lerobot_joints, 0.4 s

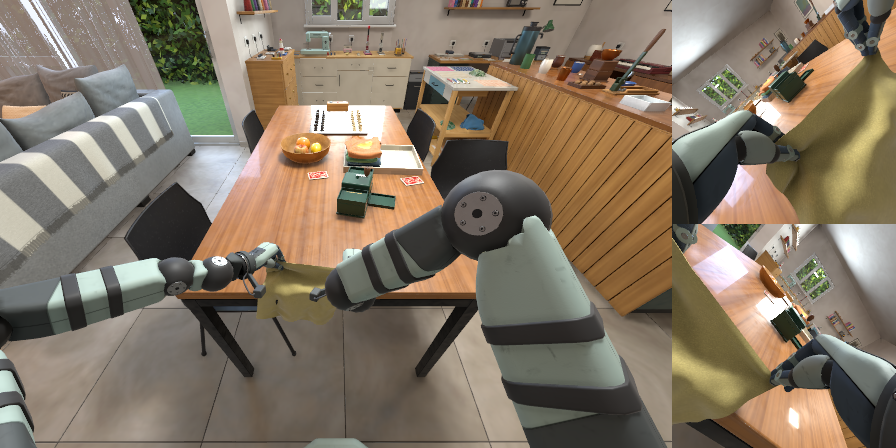R joints 126 -7 43 112 58 34 31, 534 -33 818, 34 -2 -94, 94 -5 34, 0, tips 11 35 106, 15 40 105, 3 41 106, -11 39 102. L joints 104 56 56 112 11 19 -68, 558 154 806, 25 -29 -93, -87 36 -34, 0, tips 13 -34 106, 18 -43 106, 5 -40 106, -11 -38 103. Torso joints 600. Base. Head 0 42. Camera 138 2 1340, 74 0 -67, 0 -100 0
{"right_j1.pos": 125.8, "right_j2.pos": -7.5, "right_j3.pos": 43.0, "right_j4.pos": 112.2, "right_j5.pos": 58.1, "right_j6.pos": 34.2, "right_j7.pos": 30.8, "right_grip.pos": 0, "right_thumb_x.pos": 10.6, "right_thumb_y.pos": 35.1, "right_thumb_z.pos": 105.5, "right_index_x.pos": 14.8, "right_index_y.pos": 40.2, "right_index_z.pos": 104.6, "right_middle_x.pos": 3.3, "right_middle_y.pos": 41.1, "right_middle_z.pos": 105.7, "right_ring_x.pos": -11.0, "right_ring_y.pos": 38.5, "right_ring_z.pos": 102.0, "left_j1.pos": 104.4, "left_j2.pos": 56.1, "left_j3.pos": 56.1, "left_j4.pos": 112.0, "left_j5.pos": 10.6, "left_j6.pos": 18.8, "left_j7.pos": -67.7, "left_grip.pos": 0, "left_thumb_x.pos": 12.9, "left_thumb_y.pos": -34.0, "left_thumb_z.pos": 106.0, "left_index_x.pos": 18.3, "left_index_y.pos": -43.0, "left_index_z.pos": 105.8, "left_middle_x.pos": 4.5, "left_middle_y.pos": -39.9, "left_middle_z.pos": 106.0, "left_ring_x.pos": -10.5, "left_ring_y.pos": -38.0, "left_ring_z.pos": 102.6, "t1.pos": 600.5, "forward.pos": 0.0, "left.pos": 0.0, "turn_left.pos": 0.0, "pan.pos": 0.0, "tilt.pos": 42.0}

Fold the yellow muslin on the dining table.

{"right_j1.pos": 122.3, "right_j2.pos": -8.3, "right_j3.pos": 38.8, "right_j4.pos": 105.1, "right_j5.pos": 55.5, "right_j6.pos": 37.3, "right_j7.pos": 27.6, "right_grip.pos": 0, "right_thumb_x.pos": 14.4, "right_thumb_y.pos": 54.5, "right_thumb_z.pos": 98.8, "right_index_x.pos": 16.7, "right_index_y.pos": 30.9, "right_index_z.pos": 101.0, "right_middle_x.pos": 3.6, "right_middle_y.pos": 35.9, "right_middle_z.pos": 103.2, "right_ring_x.pos": -11.0, "right_ring_y.pos": 38.9, "right_ring_z.pos": 102.3, "left_j1.pos": 100.7, "left_j2.pos": 51.6, "left_j3.pos": 56.5, "left_j4.pos": 103.2, "left_j5.pos": 3.1, "left_j6.pos": 14.8, "left_j7.pos": -70.8, "left_grip.pos": 0, "left_thumb_x.pos": 14.2, "left_thumb_y.pos": -55.5, "left_thumb_z.pos": 98.1, "left_index_x.pos": 16.6, "left_index_y.pos": -31.7, "left_index_z.pos": 101.0, "left_middle_x.pos": 4.2, "left_middle_y.pos": -33.8, "left_middle_z.pos": 103.1, "left_ring_x.pos": -10.5, "left_ring_y.pos": -37.9, "left_ring_z.pos": 102.6, "t1.pos": 600.5, "forward.pos": 0.1, "left.pos": -0.1, "turn_left.pos": 0.0, "pan.pos": 0.0, "tilt.pos": 42.1}
